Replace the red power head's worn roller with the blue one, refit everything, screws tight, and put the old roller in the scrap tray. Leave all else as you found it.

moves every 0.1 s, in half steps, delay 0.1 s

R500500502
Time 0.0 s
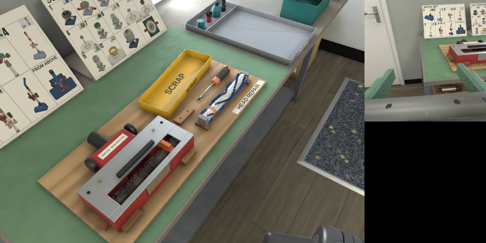C548 R475634247428518566567494574110e544547248

B500496500
B499486500
B499472500
B498459500
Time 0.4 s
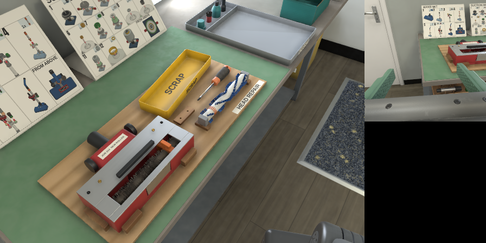C548 R476634250428518567567494574110e545547251

R501498506 B498449500
B497442500
B497439500
B497439500
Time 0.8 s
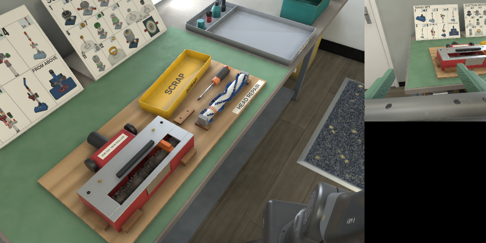C548 R482634273428518566567494574110e550546271

B498444500
B498451500
B498461501
B499473501
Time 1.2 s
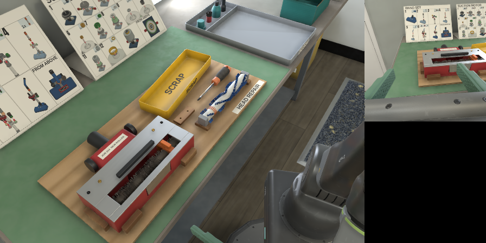C548 R488634296427518566567494574110e556547295

B500487500
hold
hold
hold
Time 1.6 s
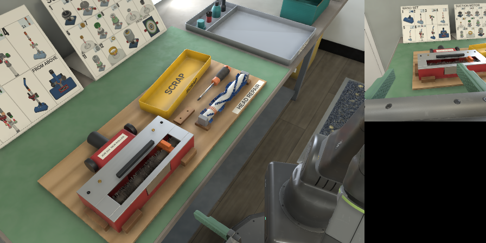C548 R489634301427518566567494574110e557547302

hold
R506500523494514503460
R509500543487530507460
R515502566479550510460
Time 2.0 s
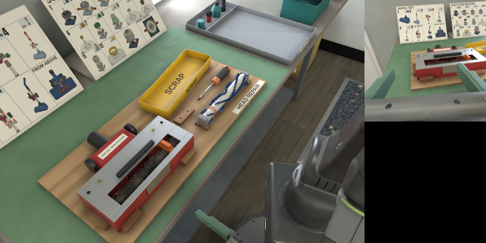C548 R489634303432519571572498570110e557547302

R521504583474566513460
R524504591472574515460
R526504591472576517471
R528506592474578519500
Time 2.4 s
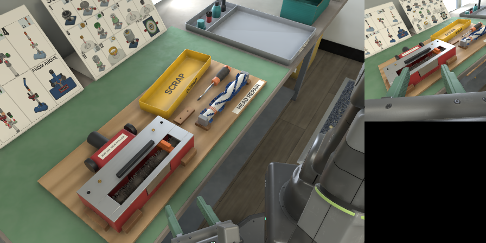C548 R494635321470530590595516526044e553546306

R528506590478580520500
R527504585480580520500
R525504583482580520500
R525504583484582520500
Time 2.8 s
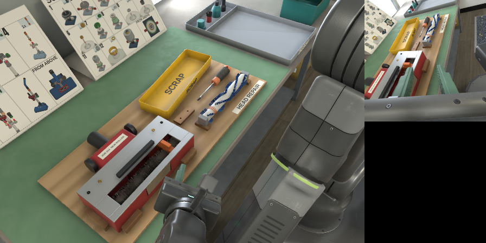C548 R499636339519545587589530465041e546545316

R523504581486582519500
R522504577488580519500
R522504577490580519500
R520504577490580517500
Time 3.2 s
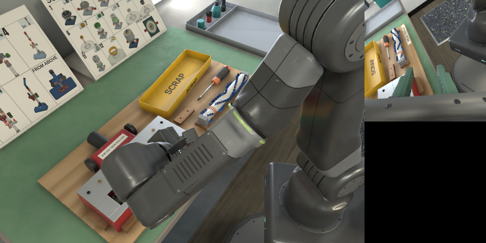C548 R504637357558559557547534418041e540544329

R516504574492580517500
R514502574492582515500
R512502574492582513500
R510502576493582511500
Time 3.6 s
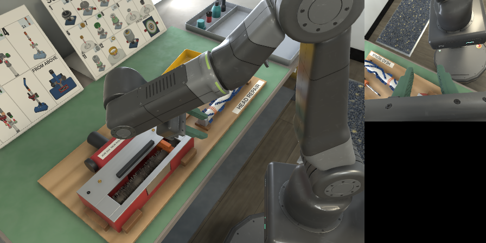C548 R507638373572569510485529406041e538544344

R508502575493582511500
R506502577491582511500
R503500579491580511500
R503500581489580511500
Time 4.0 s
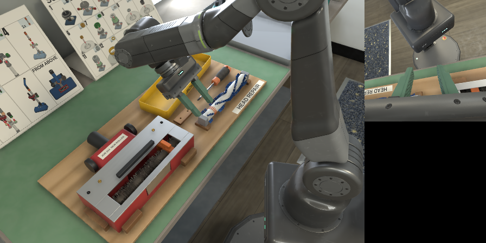C548 R508639390557574463430520432041e537546361

R501500583487582509500
R498498586487582509500
R496498590485582510500
R496496592483580512500
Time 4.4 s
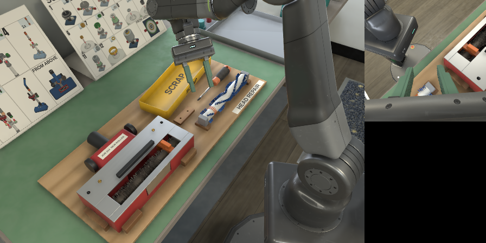C548 R508639409518571432402510484041e541549379

R495496596482578514500
R495496596482576516500
R496494592482570514500
R498494572487554511500
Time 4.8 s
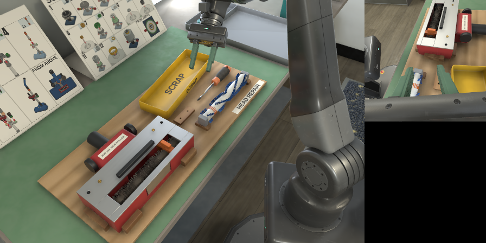C548 R506638430468559426409501541041e549553396

R499496546491536509500
R498498520495518506500
hold
hold
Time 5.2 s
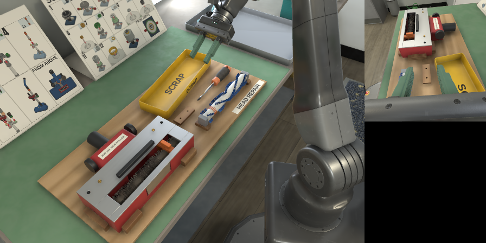C548 R506638439449553432421500561041e555556402

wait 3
R500498496
R501498494
hold
hold
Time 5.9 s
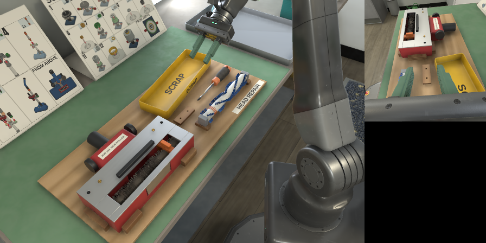C548 R506638439449553432420500561041e555555402

hold
R515514514504500496500
R528530535511500493500
R544548557515500488500
R555562570520500484500
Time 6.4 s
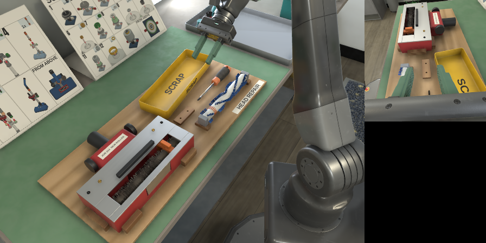C548 R509641443450557434421500561041e555557404

R562568577522500484500
R564568580522500484500
R562568579522500482500
R558564575522502482500
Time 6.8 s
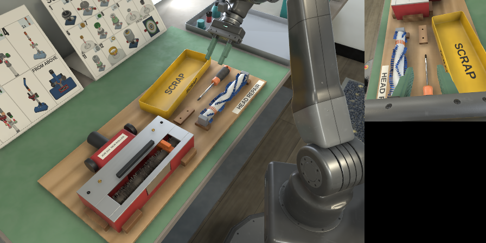C548 R522655459457571444420500561041e557564413

R546550557517502488500
R532532538513500491500
R516516520
hold
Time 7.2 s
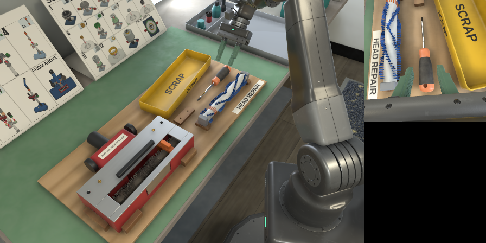C548 R531666473464581453421500561041e558570420

hold
hold
R501516494
R499534492500502500500
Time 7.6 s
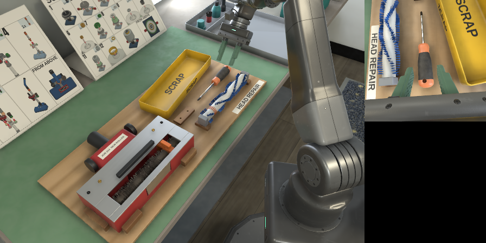C548 R532668474465582454421500561041e558570420

R499542494
R498538496
R500536496
R500532498
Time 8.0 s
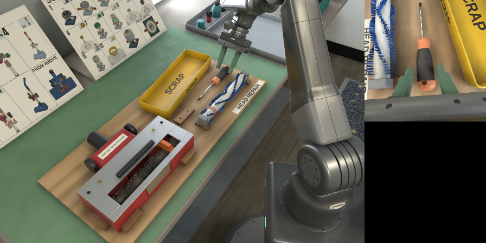C548 R532677473465582454421500562041e557573423

R500518498
hold
hold
R502498498502500500460
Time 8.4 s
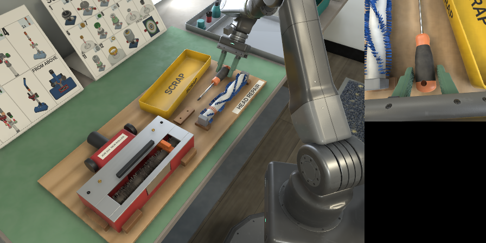C548 R532680473465582454421500562041e557575425

hold
hold
hold
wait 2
R500478498500500500508
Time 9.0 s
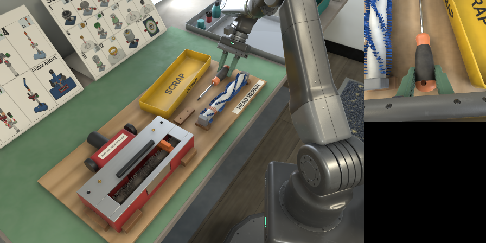C548 R532680473465582455421500562032e557575424

R498454496500500498500
R491436477509500491500
R479430455520500486500
R469432436528500479500
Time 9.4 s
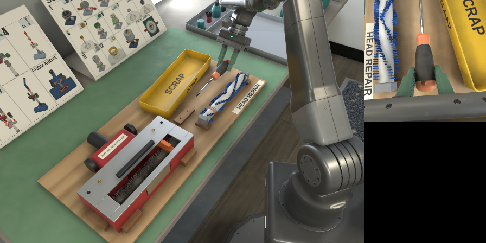C548 R530670470468585459421500562033e557569419

R466440426533500473500
R464444422533500473500
R464444422533498473500
R466444424535498472500
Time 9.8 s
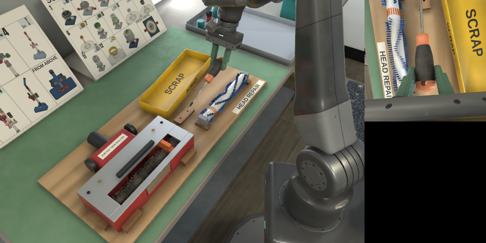C548 R523657454486597482421500562033e554551393

R464442424535500472500
R464440422533500473500
R464446424533500475500
R464470428528500479500
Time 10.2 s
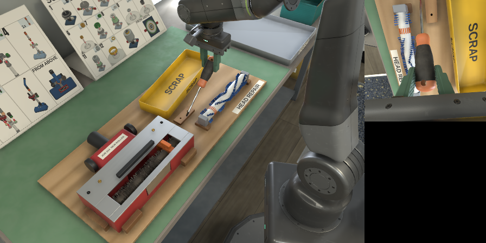C548 R514643435509599512421500561033e556540364

R465498436520500484500
R475520455511500491500
R483528472
R486518478
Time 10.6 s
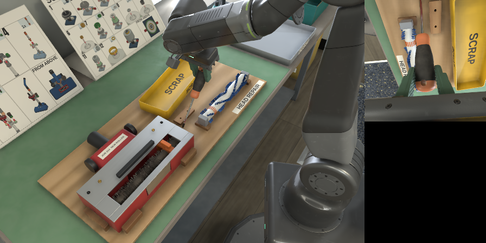C548 R508645426517596522421500561033e555539359

R484502478498500502500
R483490474494500503500
R481482472491500507500
R474476463487500511500
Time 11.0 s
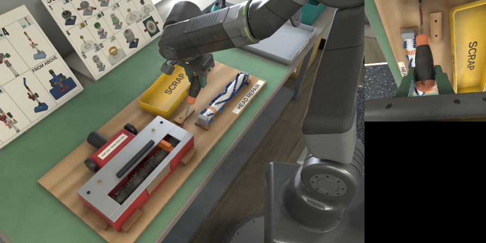C548 R504645420515597519421500561033e555539357

R467474454485500512508
R463476450483500512500
R463480450483500512500
R465486454485500512500
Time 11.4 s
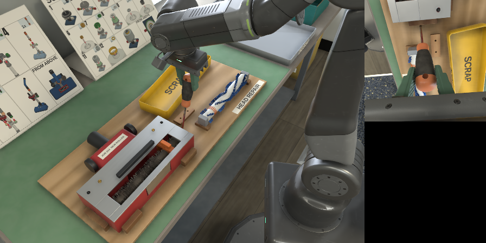C548 R497640411508599509421500561033e557539355

R470490458487500511508
R476494465489500509500
R483496476493500505500
R491498487496500504500
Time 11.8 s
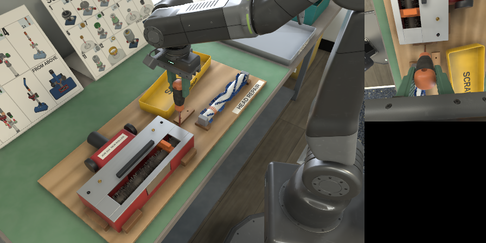C548 R491639403501600501421500561032e557538354

hold
hold
R500500498498500502508
hold
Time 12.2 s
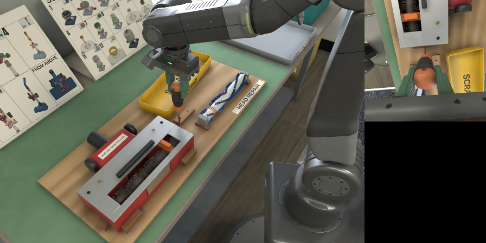C548 R491639402500600500421500561032e557538354

hold
R502480500500502502490
R504456504500510502500
R500430504500536500500
R490414501500562498500
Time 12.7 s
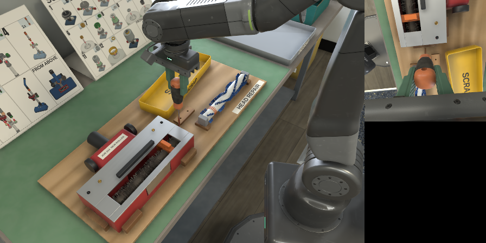C548 R491634403499600499423500564031e559538353

R470420485500576500500
R449436468500582500500
R432458456498578500500
R427478454498570500500
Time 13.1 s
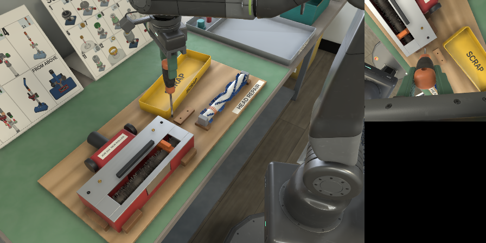C548 R484618400500600500466500594031e560538351

R442490461500554500500
R463492474500536500500
R483494488500518502500
hold
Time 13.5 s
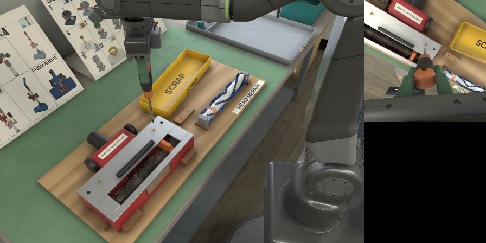C548 R471614392500600500507500600031e553539351

hold
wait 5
R502498500
hold
hold
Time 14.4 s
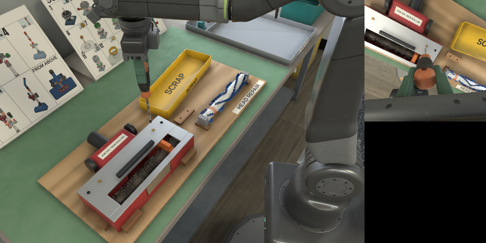C548 R471614392500600500509500600031e553539351

R506520505
R507540509
R505542507
R502530500
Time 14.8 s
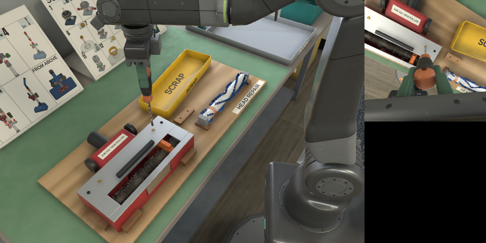C548 R472620393500600499509501600031e552539352

R500522498
R502516498502492500500
R502512500500452500500
R502512502500408498500
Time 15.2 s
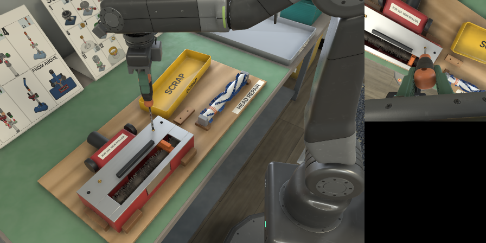C548 R472623393499600500502500600031e551540352

R500512502500388498500
R500512500502384498500
R500512500502382498500
R500512502502382498500
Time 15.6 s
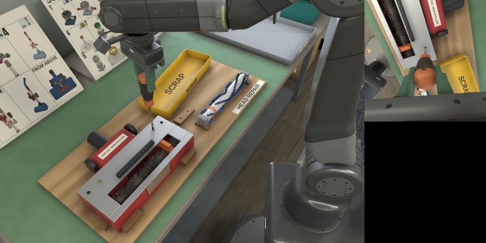C548 R471623393500600500428500569031e551540352

R500510502500384500500
R500510502502384500500
R500510500502382500500
R498510500502382500500
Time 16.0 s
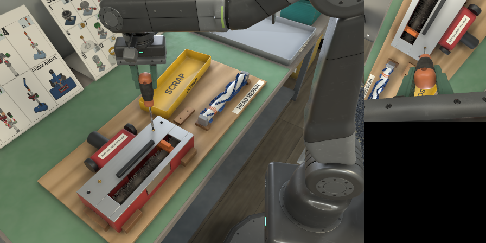C548 R471624393500600500401500490031e550540353

R498510500502384500500
R498510500502384500500
R498510500502382500500
R498510498502382500500
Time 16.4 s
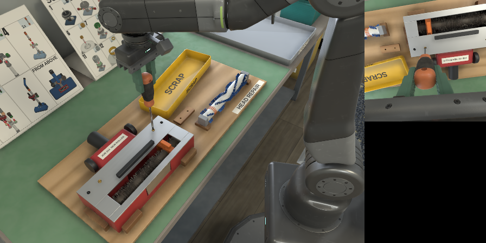C548 R471624393500600500444500417031e550540353

R500510498502384500500
R500510498502384500500
R500510500500382500500
R500510500500390500500
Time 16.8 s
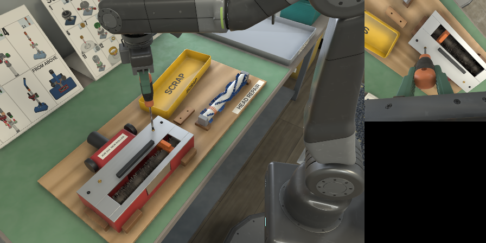C548 R471624393500600500528500404031e550540352

R500510498500432500500
hold
R500510500500496500500
hold
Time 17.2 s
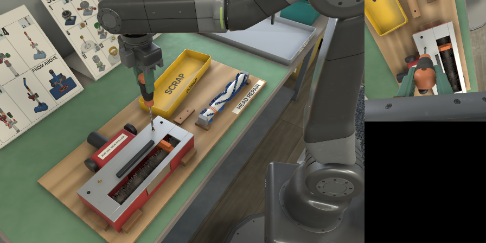C548 R471624393500600500564500423031e550540352

hold
R502500498500506500500
R502490500500518500500
R502488500500552500500
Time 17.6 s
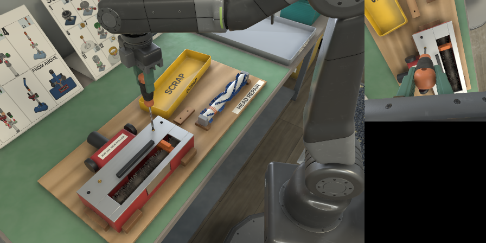C548 R471623393500600500561500421031e550540352

R502494500500588500500
R502498500500604500500
R502498500500608500500
R502498500500608500500
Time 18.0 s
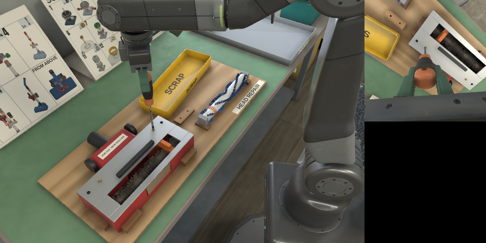C548 R471622393500600500501500400031e550540352

R502498500500608500500
R502498500500608500500
R502498500500608500500
R502500500500608500500
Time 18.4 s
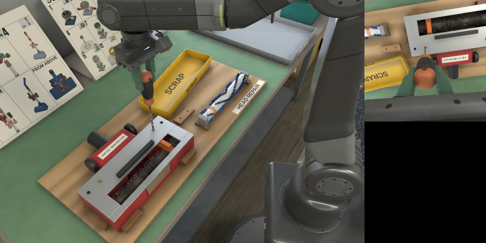C548 R471622393500600500428500431031e550540352

R502500498500608500500
R502500498500608500500
R504498498500608500500
R504498498500608500500
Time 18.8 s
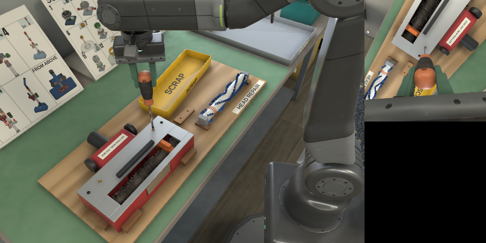C548 R471622393501600500400501505031e550540352

R502498498502608500500
R502498498502608500500
R502500498500600502500
R502508500500562502500
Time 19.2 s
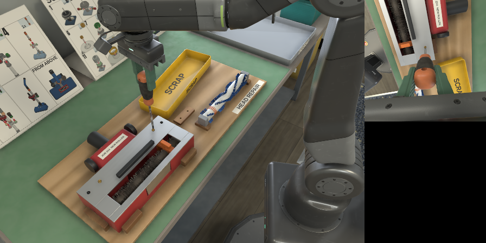C548 R471622393500600500435500576031e551540352

R502514500500514500500
R502510500500456500500
R502506500502408500500
R500506500502386500500
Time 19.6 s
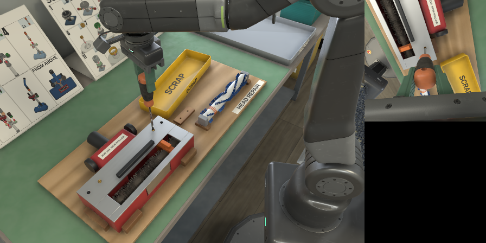C548 R471624393500600500431500572031e551540352

R500506500502380498500
R500506500502380498500
R500506500502382500500
R500506500500382500500
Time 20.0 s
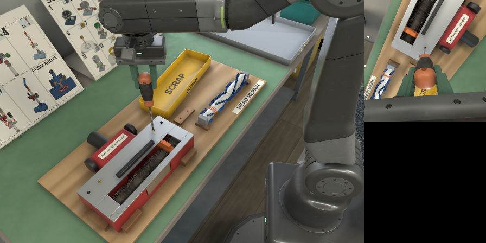C548 R471624393500600500400500493031e550540352

R500506500500380500500
R500506500502380500500
R500506498502382500500
R500506498502382500500
